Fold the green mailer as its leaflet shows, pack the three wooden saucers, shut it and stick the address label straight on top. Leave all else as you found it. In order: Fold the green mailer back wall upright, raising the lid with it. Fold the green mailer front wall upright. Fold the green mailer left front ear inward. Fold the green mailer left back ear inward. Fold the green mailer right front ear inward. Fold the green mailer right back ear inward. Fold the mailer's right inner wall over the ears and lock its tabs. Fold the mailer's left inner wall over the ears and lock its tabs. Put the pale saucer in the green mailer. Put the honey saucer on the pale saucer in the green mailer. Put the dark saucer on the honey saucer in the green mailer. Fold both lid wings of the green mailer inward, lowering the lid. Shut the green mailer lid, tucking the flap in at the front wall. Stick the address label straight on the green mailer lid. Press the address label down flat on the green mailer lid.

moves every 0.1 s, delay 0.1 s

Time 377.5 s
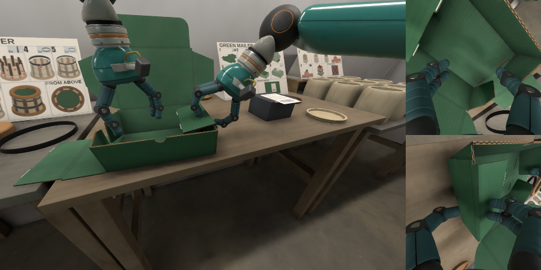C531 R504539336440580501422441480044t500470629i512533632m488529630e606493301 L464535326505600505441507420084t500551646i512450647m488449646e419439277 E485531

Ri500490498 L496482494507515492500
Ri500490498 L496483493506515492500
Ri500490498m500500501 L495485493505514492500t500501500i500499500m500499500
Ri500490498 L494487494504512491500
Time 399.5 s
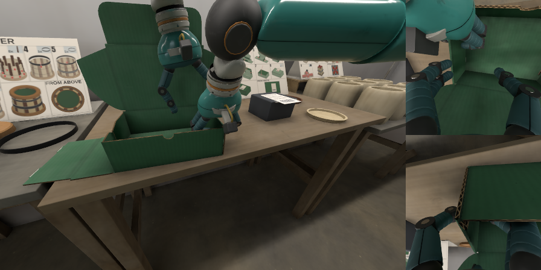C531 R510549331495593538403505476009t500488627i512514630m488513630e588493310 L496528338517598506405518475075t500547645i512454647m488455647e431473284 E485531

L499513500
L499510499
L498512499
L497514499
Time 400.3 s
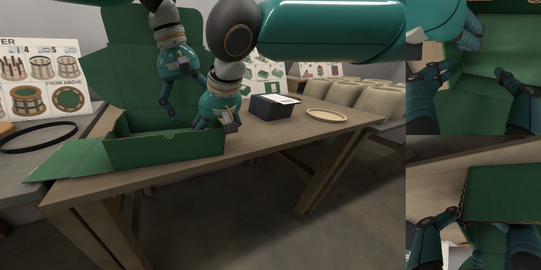C531 R510550332496593538403505476005t500489626i512511629m488511630e588493310 L496534338521598508406522475078t500547645i512452645m488452646e429477283 E485531

Li500504502m500504501
hold
Rt500512495i500489494m500488493 Li500505503m500505502
R499503499t500508497i500492496m500491495 Li500505503
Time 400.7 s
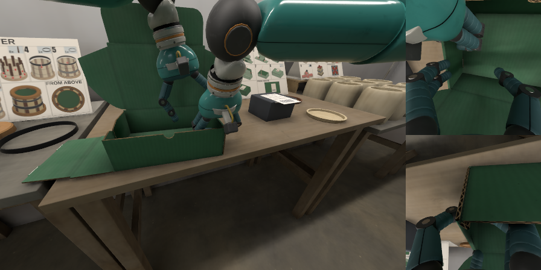C531 R510549332496593538403505476005t500489627i512511629m488511630e588493310 L496534338521597508406523475078t500547645i512452645m488452646e428477283 E485531

R499504500t500506499i500495497m500493496 Li500505503m500505502
R499506500t500504500i500496498m500494497 L498514499498500506500i500505502m500505501
R499507500t500503500i500497498m500495497 Li500506502m500505501
R499507500t500502500i500498499m500496498 L499514499m500506501
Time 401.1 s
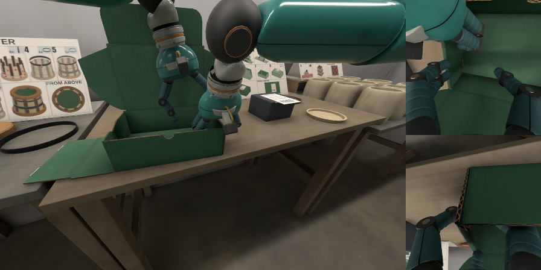C531 R510550332495592538403505476005t500489628i512511629m488510630e588493310 L496534338521597508406522476078t500547645i512452647m488453647e428477283 E485531

R500507500i500499500m500497499
R500507500500501500500t500502500i500500501m500498499
R500506500i500501501 Li500507502m500506500
hold
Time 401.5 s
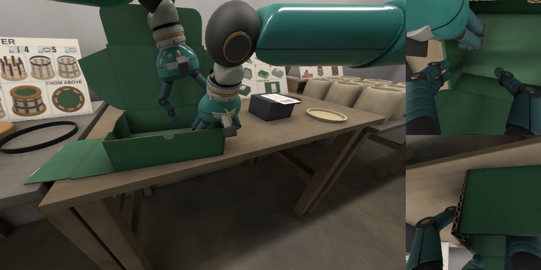C531 R510551331496592538403505477006t500488628i512511629m488510629e588494310 L496534338521597508406523476077t500547645i512453647m488453647e428477283 E485531

R500504501499500500500m500499500 Lm500507500
Rt500502499 Lm500506500
Li500509501m500499499
Li500510501m500496499
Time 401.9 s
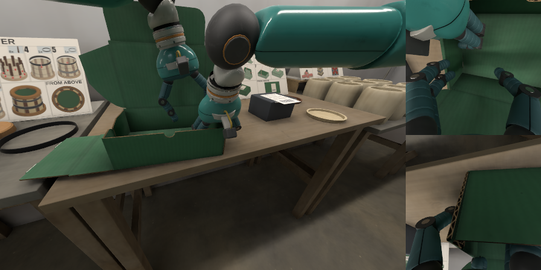C531 R510552331496592538403505477007t500488629i512511629m488511629e588494310 L496534338521597507406522476075t500547645i512451647m488459647e429477283 E485531

Li500511501
Rm500499500 Lm500497500
R499501501t500501500 Li500511501
R499499501t500499500i500501500m500501500 Li500512501
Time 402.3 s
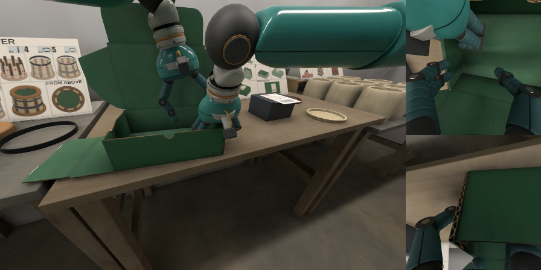C531 R510552331496592538403505477007t500488628i512511630m488511630e588494310 L496534338521597507406522475077t500547645i512452646m488455646e429477283 E485531

R499497501t500497500i500502500m500502500 Li500512502
R500494501t500499500i500501500m500500499
R500492501t500499500i500502500m500501500
R500493501t500495500i500506500m500506500
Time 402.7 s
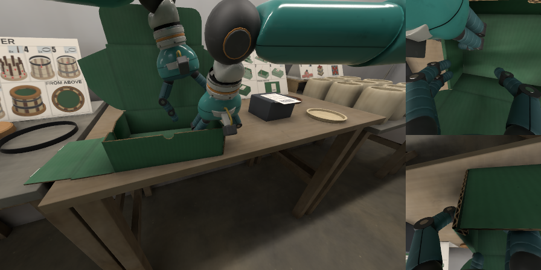C531 R510550331496593538403505477010t500485629i512513630m488512630e588493310 L496534338521598507406522475076t500547645i512453646m488455647e429477283 E485531

R500496501t500493501i500507500m500507500 Li500512502
Ri500506501m500507501
hold
Rt500499500
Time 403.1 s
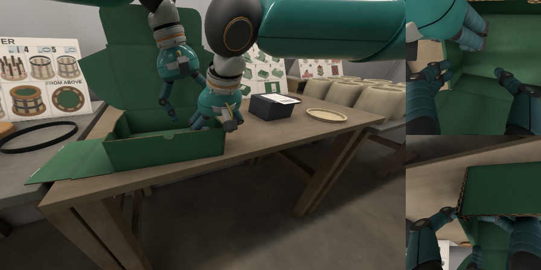C531 R510548331496593538403505477023t500479630i512519630m488519630e588492311 L496534338521598507406522475076t500547645i512453646m488455647e429477283 E485531

R500499500499499501500t500498500i500503500m500503500 Li500513502
R501489496497497506500t500497500i500503500m500503500
R504478492494496511500i500503500m500503500
R506477492492496510500t500496500i500504500m500504500
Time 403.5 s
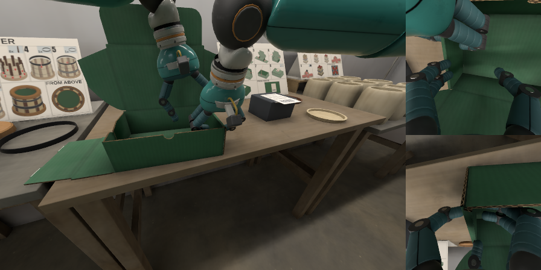C531 R510545330489593535403499474028t500477630i512522630m488522630e590491310 L496534338521598507406522475076t500547645i512453646m488455647e429477283 E485531

R506481495491497507500 Li500513502
R506485497490498503500t500494500i500506500m500506500 L498514499
R508487498490499501500t500497500i500503500m500503500 Li500513502
R508488499490499501500t500494501i500506500m500506500
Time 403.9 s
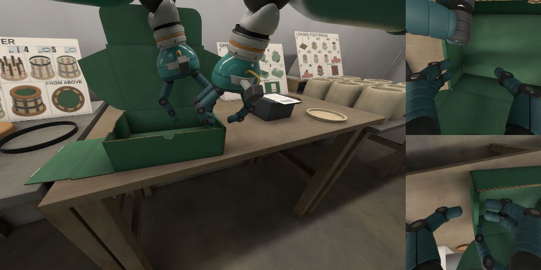C531 R513536327480596521405487472037t500472630i512527631m488526631e599486308 L496534338521597507406522475076t500547645i512454646m488455647e429477284 E485531

R508488500491499500500t500498500i500502500m500502500
R508491501491499499500t500494503i500506503m500507503
R508495502492500499500t500498500i500502500m500502500
R508499504492500498500t500495505i500507507m500508507
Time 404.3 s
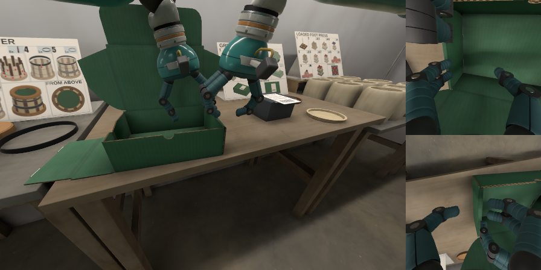C531 R516532326481598509405483473047t500468631i512531632m488531632e601482308 L496534338521597507406522475076t500547645i512454647m488455647e429477284 E485531

R508501505493500497500t500495504m500505505
R507502505493500496500t500493509i500505508m500505508
R507502505494500496500i500504505m500504505
R504501504496500498500m500503504
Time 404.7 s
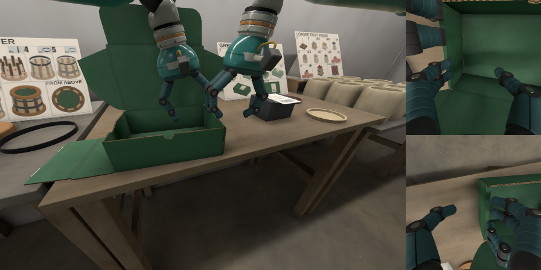C531 R520532328485599499404485475060t500461638i512538639m488538639e601481308 L496534338521597507406522475076t500547645i512454647m488455647e429477284 E485531

Ri500502502
hold
hold
R503505500t500499501i500501502m500501502 Li500513501
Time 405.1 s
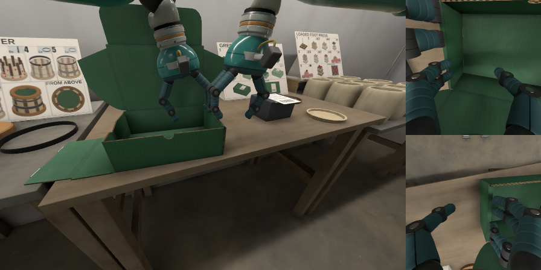C531 R521532328486599496404486475064t500459641i512540642m488540642e600481309 L496534338521597507406522475076t500547645i512454647m488455647e429477284 E485531

R504509498
R503510499t500498502 L499514499
R500508500t500499501 L500513499
R500510501 L500512498
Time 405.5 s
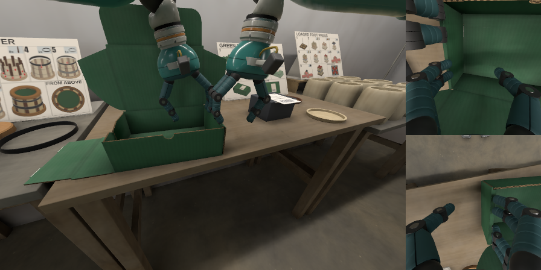C531 R521534327486599497404485475067t500458642i512541643m488542643e601482308 L496534338521598507406522475075t500547645i512455646m488455647e429477284 E485531

R500512501 L501512498m500499500
R500512501i500501501m500501501 L501512498499501505500
hold
R501509501500501497500i500502502 Li500499500m500496500
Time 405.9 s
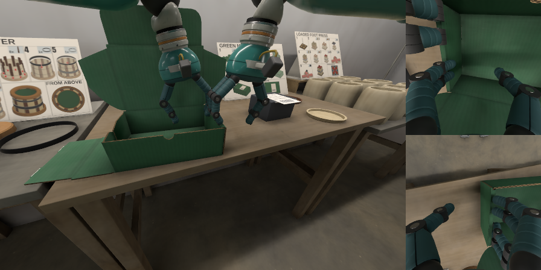C531 R521535327484599496405484475067t500457642i512541642m488541642e602483308 L496535338519598507405520475071t500547645i512461647m488457646e430477284 E485531

Rm500502502 Li500491499m500494500
Ri500502503 Li500489499m500493501
Rm500502502 Lm500492501
Rm500502502 L502500501i500494500m500491501
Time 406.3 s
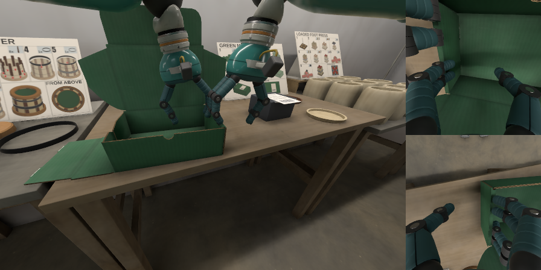C531 R521535327484599496405484475067t500457642i512541643m488541643e602482308 L496536338517598507405518475071t500547645i512459647m488458646e431477284 E485531

Ri500503502 L502494501i500494499m500491500
R501509501i500503502 L502486500t500499500i500497500m500496500
R501504501m500503502 L499477499t500496500i500502500m500502500
R502498501t500499502i500504504m500503504 L491475498t500491500i500507500m500508500
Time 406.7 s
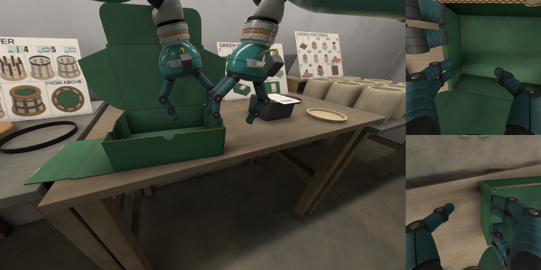C531 R521535327484599496405484475068t500457642i512542644m488542644e602482307 L496532337517598506405518476076t500547645i512455646m488453647e430476284 E485531

R502492501 L477481493t500484499i500513499m500515499
R501485501t500496503i500505504m500504504 L466490488499500501500t500498497i500501497m500502497e467492490
R502480500i500501501m500501501 L457498484t500499500i500501500m500501500
R503479500t500498501i500499499m500500499 L454502482499500501500t500507497i500496496m500495496
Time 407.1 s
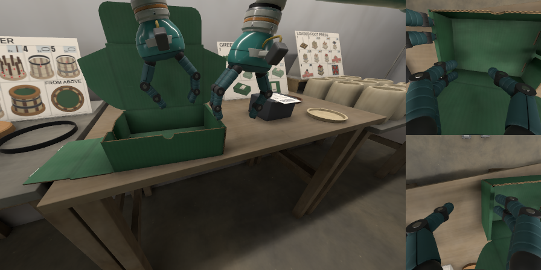C531 R522531327486599496404486475074t500456644i512547647m488546647e602480308 L487525334516599506405517475054t500535645i512464646m488464646e422471282 E485531

R503487500 L452504481498500501500t500501500i500499500m500498500
R499496501500501500500t500501500i500502499m500502499 L452504482t500493499i500504499m500504499
R489501502500507499500t500499500i500501500m500501500 L452504483498500501500t500499495i500500496m500501495
R479502504499514498500t500498500i500502500m500502500e478500511 L453505484t500496498i500503499m500503499e467497474
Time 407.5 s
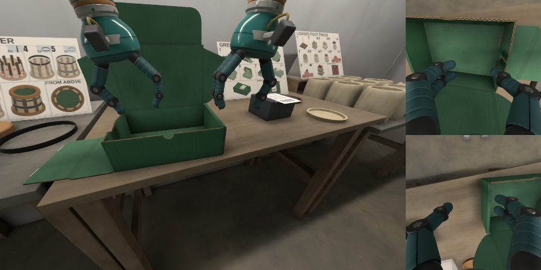C531 R522525328486599497404486477076t500454646i512546647m488546647e602477308 L465526325515599505404515475058t500537643i512463644m488462644e404472272 E485531

R475502505499517497500 L452506486t500505498i500498496m500498496e468496473
R475501505500518496500t500498500i500501500 L451508487t500500495i500501494m500501494e470498471
R475502504500518496500m500501500 L451510487
R475500505500518497500t500498500i500502500m500502500 L454511488500500501500t500499494i500503493m500503493
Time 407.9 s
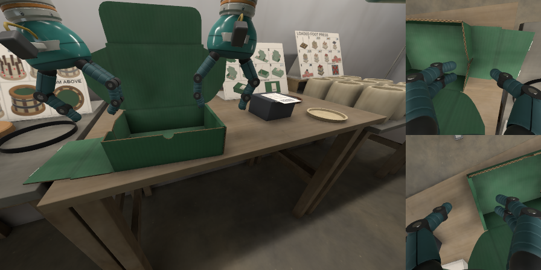C531 R512525329491600499400491502079t500452646i512547647m488547647e591478313 L444528319514599504404515475056t500538638i512464638m488464638e390471260 E485531

R475502505499518497500 L458520490t500499496
R475501505499518497500t500498500i500502500m500502500 L463528491499500502500i500502496m500502496
R475501505500518497500 L466535492499500503500t500498498
R475501505500517497500t500498500i500502500m500502500 L471536493t500496498i500502499m500502499
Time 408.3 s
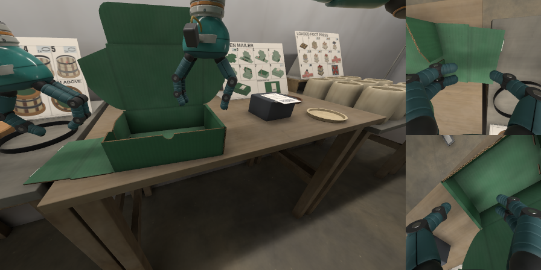C531 R503525331495600499403495525082t500450646i512549647m488549647e578478317 L429536315513599503404513475052t500536633i512467633m488467633e382473249 E485531

R477504504500516498500 L483524496500500502500t500495501i500505498m500505498
R480509503500514498500 L494509498t500501501i500500499m500500499
R487519503500509499500 L500501500t500501499i500499500m500499500
R494528502500504499500
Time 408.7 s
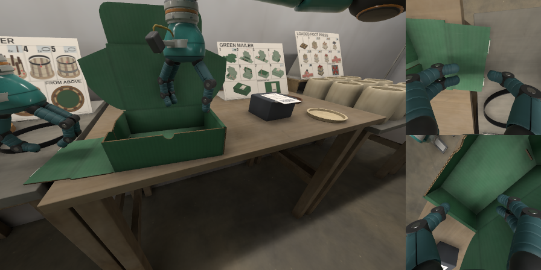C531 R492528333499600500413500549085t500448646i512550647m488550647e566479318 L421546313510599503404511475047t500533633i512469631m488469631e380476246 E485531

R498535500 Lt500500498
R500536500
R500537500
R500534500
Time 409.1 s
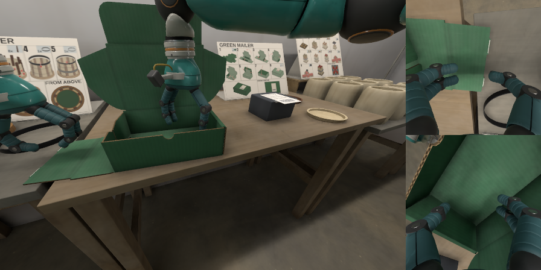C531 R491543333500600500414500551085t500448646i512551647m488550647e564486316 L420546313510599503404510475049t500534631i512468631m488468632e380476246 E485531

R500526500
R500517500
R500509500
hold
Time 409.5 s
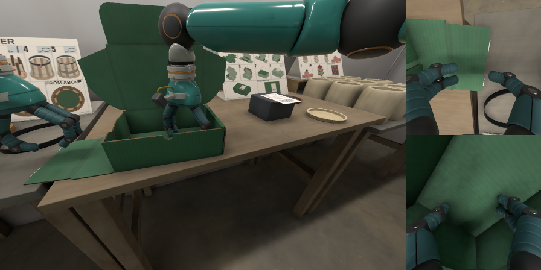C531 R491551334499600501414498551084t500448646i512549646m488549646e564491315 L421546313510599503404510475049t500534631i512468631m488468632e380476246 E485531

R501508499m500502500
hold
Ri500503500m500503500 L500501501
L500505501
L499510502499501499500
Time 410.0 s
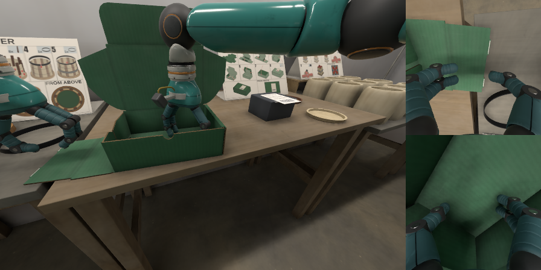C531 R491551334499600501414498551084t500448645i512549646m488549646e564491315 L421546313510599503404510475049t500534631i512468631m488468632e380476246 E485531

Ri500503501m500503501 L499512502
L500512502
Rm500504501 L500510502
Ri500504501 L500508502
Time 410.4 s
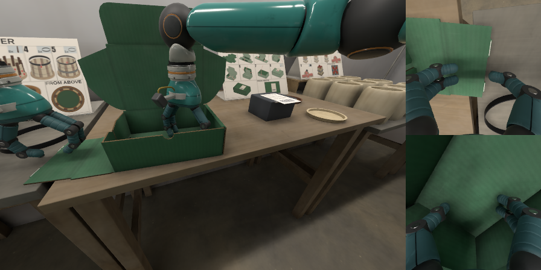C531 R491551334499600501414498551084t500448645i512549646m488549647e564491315 L421551313511599502404511476049t500534631i512468631m488468632e381479247 E485531

L500507501e501500501
Rm500505500 L500507501e501499501
L500504501
Ri500505500
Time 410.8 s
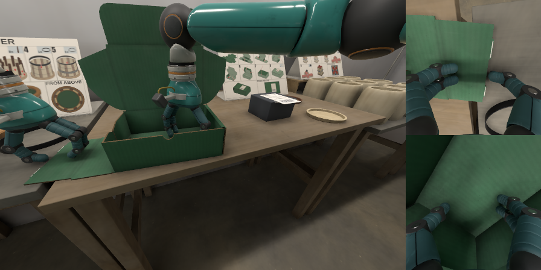C531 R491551334498600501414498551084t500448645i512550647m488550647e564491315 L421554314511599502404511476049t500534631i512468632m488468632e381480247 E485531

hold
hold
L504501501
Ri500506500m500500499 L508501502
L510500503
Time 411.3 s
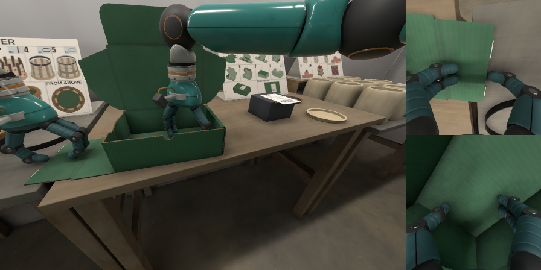C531 R491551334499600501414498551086t500448645i512550647m488553647e564491315 L421554314510599502404511476049t500534630i512468632m488468632e382480248 E485531

Rm500499500 L510500504500500500500
Rm500498500 L509498503500500501500
L507495502499501502500t500495500
Ri500507501 L506492502499501504500t500492499
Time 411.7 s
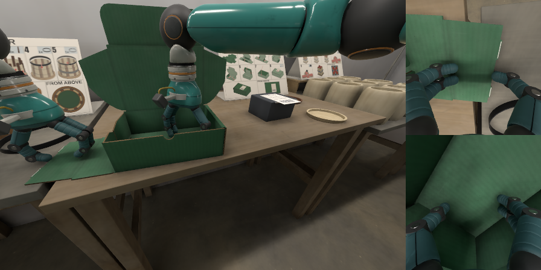C531 R491551334499600501414499551086t500448645i512550646m488553646e564491315 L424554314509600502404509475055t500539631i512468632m488468632e383480249 E485531

L506491503499500505500t500491498
L507491503499500505500t500490497
Ri500508501 L507491503499500505500t500488496
Ri500508500 Lt500487496
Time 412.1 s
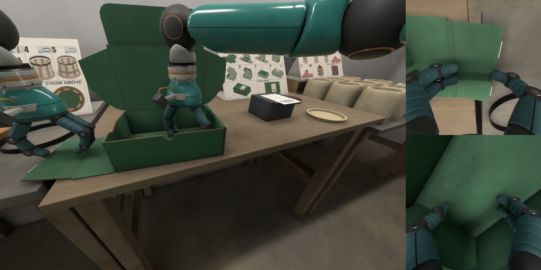C531 R491551334499600501414498551086t500448645i512549647m488551646e564491315 L424551315502600500403502475055t500540633i512468632m488468632e385478252 E485531

L506498502500501501500t500487496
Ri500509500 Lt500486496
Lt500486495
L506499503t500485495
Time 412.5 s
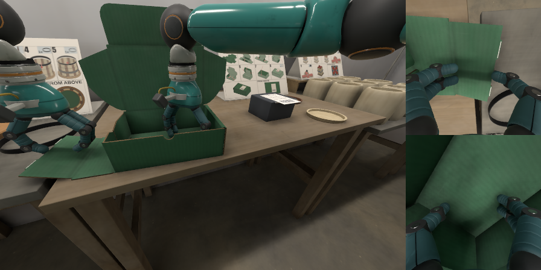C531 R491551334499600501414498551086t500448645i512550647m488551646e564491315 L424549315497600499403497475054t500539632i512468632m488468632e386477254 E485531

L508496503499501502500
L512491504498501505500t500485495
Rt500501501i500508500 L509489503498500508500t500502501
Rt500500501 L508489503498500509500t500508503
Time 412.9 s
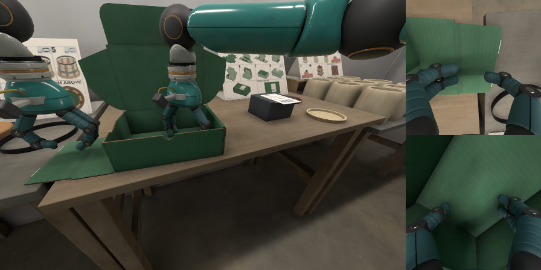C531 R491551334498600501414498550086t500448645i512551647m488551646e564491315 L427547315494600498403494476040t500525627i512468632m488468632e387476256 E485531

L510491503498500509500t500509503
Ri500507500 L511492504498500508500
L509494503498500507500
L507496503498500505500
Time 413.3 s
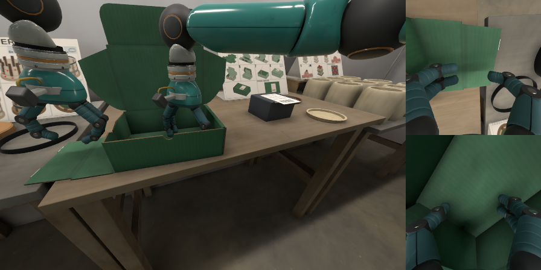C531 R491551334499600500414499551086t500449646i512552647m488551646e564491315 L431542316481598495405481477048t500533630i512468632m488468632e393474263 E485531

L503499502499500503500
Ri500506500
Rt500499500 L500500500500500500500
hold
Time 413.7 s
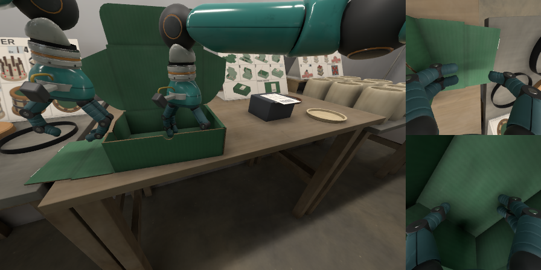C531 R491551334499600500414499551086t500449646i512552647m488551646e564491315 L432541317476597494406475477048t500533630i512468632m488468632e396474266 E485531

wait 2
Rt500499499i500506500
hold
L499502501
hold
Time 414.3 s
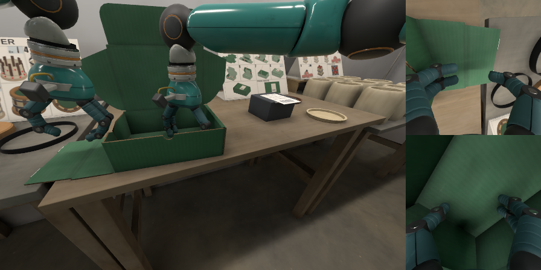C531 R491551334498600501414498551086t500448645i512551646m488551646e564491315 L432541317476597494406476477048t500533630i512468632m488468632e396474266 E485531

hold
L500501501
hold
Rt500500501i500505500 L499501500500500499500
L492502499501500493500
L485503498503500487500
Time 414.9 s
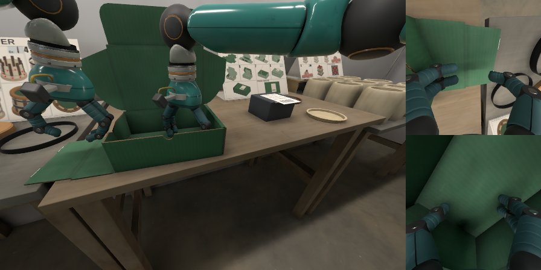C531 R491551334498600501414498551087t500448645i512551646m488551646e564491315 L432541317477597494406476477048t500533630i512468632m488468632e396474266 E485531

L481503497504500483500
L482503496504500483500
L483505497504500485500
Ri500505501m500499501 L484510497503500488500
